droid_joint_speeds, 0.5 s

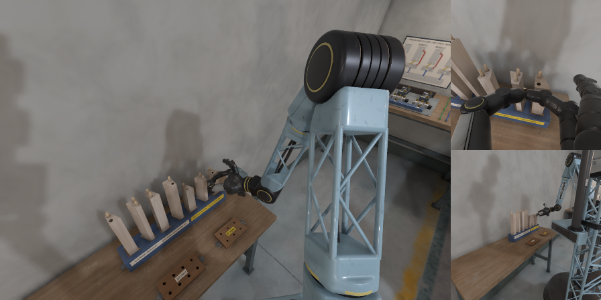R joints 14 32 12 139 -53 -56 98, 648 163 233, 63 67 -40, 71 -70 -5, 0, tips 0 -15 158, 30 100 174, 0 8 160, -30 100 174. Torso joints 467. Base. Camera 25 192 909, 76 -10 -64, -13 -99 0

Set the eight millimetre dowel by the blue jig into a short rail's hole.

[0.12, 0.41, 0.09, -0.22, -0.09, -0.70, -0.29, 1.00, 0.000, 0.000, 0.000, 0.000, 0.000, 0.000, 0.000, 0.000, 0.000, 0.000, 0.000, 0.000, 0.001, 0.000, 0.000, 0.000]
